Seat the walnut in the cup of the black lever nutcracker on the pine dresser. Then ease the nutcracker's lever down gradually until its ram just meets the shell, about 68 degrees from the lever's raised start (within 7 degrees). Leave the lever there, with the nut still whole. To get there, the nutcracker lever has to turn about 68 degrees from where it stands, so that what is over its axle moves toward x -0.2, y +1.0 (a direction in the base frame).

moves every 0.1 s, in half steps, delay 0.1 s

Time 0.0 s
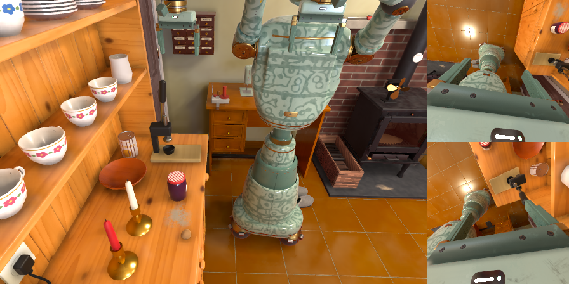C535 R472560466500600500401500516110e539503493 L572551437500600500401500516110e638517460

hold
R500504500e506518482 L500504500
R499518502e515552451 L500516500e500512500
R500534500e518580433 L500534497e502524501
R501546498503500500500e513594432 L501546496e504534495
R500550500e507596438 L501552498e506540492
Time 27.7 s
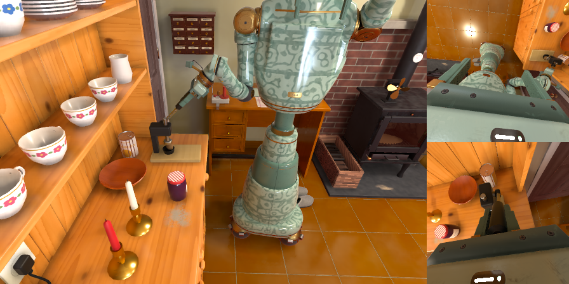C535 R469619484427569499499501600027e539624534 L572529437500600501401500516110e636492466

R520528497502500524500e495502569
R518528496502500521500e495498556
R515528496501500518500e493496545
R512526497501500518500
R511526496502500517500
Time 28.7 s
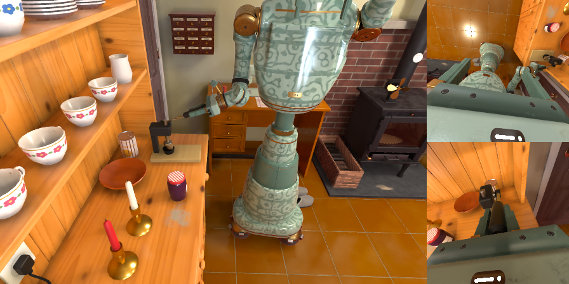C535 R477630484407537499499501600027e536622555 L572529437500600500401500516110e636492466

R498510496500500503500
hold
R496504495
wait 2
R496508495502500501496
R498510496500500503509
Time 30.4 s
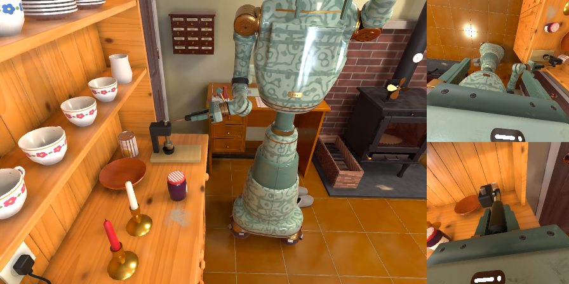C535 R479635484404527499499500600027e536622557 L573529437500600500401500516110e636492466

hold
R494504495500500503500
R494506495501500506500
R494508495501500506500
R494506495499500504500
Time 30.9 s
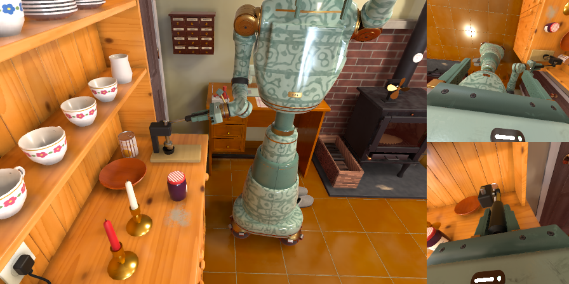C535 R479636484403524499499500600027e536622557 L573529437500600500401500516110e636492466

R494506495499500504500
R494506495499500504500
hold
R494502495500500503500
hold
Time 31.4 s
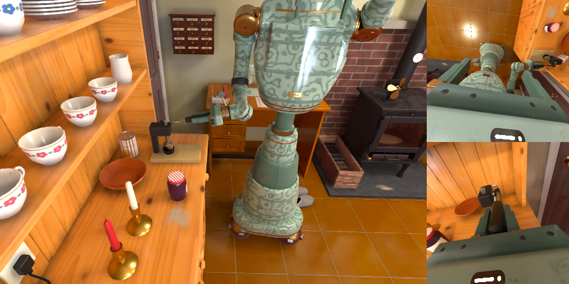C535 R479637484402520499499500600027e536622557 L573529437500600500401500516110e636492466

hold
hold
R494500495500500500531
hold
hold
hold
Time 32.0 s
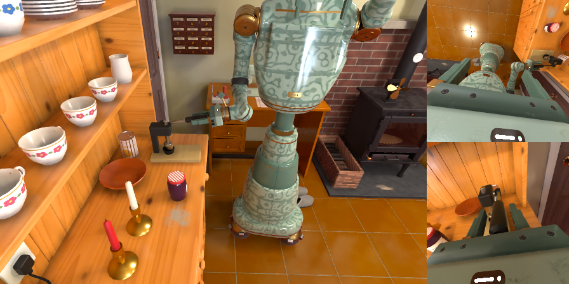C535 R479637484402520498498500600058e535622556 L572529436500600501401500516110e636492466

R509494502500500500505
R530490503
R550486503500500500506e524500501
R562482501
R567480501500500500507
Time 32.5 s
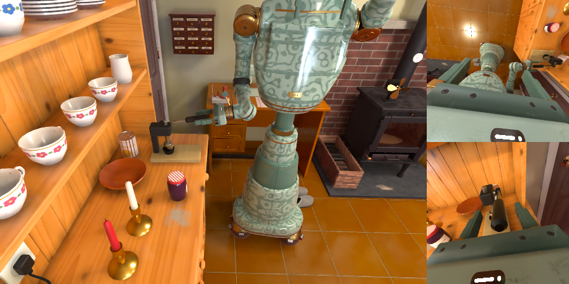C535 R486635484402520498498500600069e541622557 L572529437500600501401500516110e636492466

R567480501e530498497
R562482501502500501504e511500496
R549484502e504500495
R532490501e502500494
R514494501e501500496
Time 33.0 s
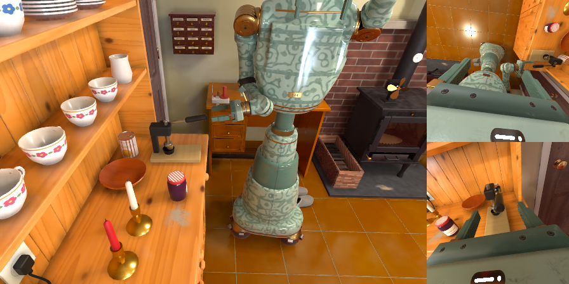C535 R502630484402520498498500600080e545622556 L572529437500600500401500516110e636492466

Re500502497
hold
hold
R500500500
hold
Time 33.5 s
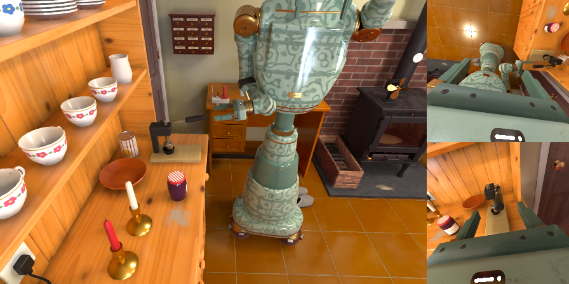C535 R503630484402520498498500600080e545622556 L572529437500600501401500516110e636492466

hold
hold
hold
hold
hold
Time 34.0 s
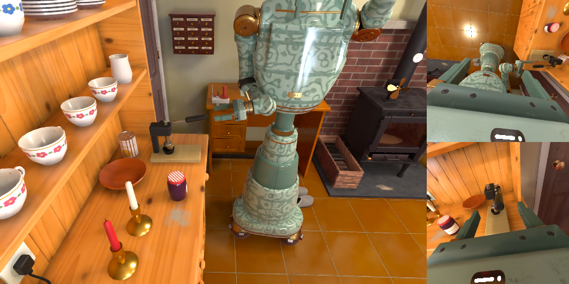C535 R503630484402520498498500600080e545622556 L572529437500600500401500516110e636492466

done
